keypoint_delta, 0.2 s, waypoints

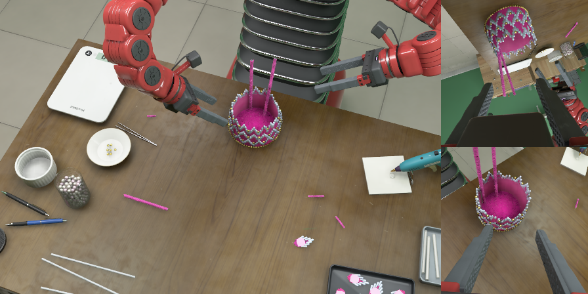R -38 1061 735, 61 78 15, 37 -12 -92, 60. L 202 1015 784, -85 51 13, -29 -25 -92, 60. Camera 1212, -2 86 52, 100 3 0

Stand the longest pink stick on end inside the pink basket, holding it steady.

done
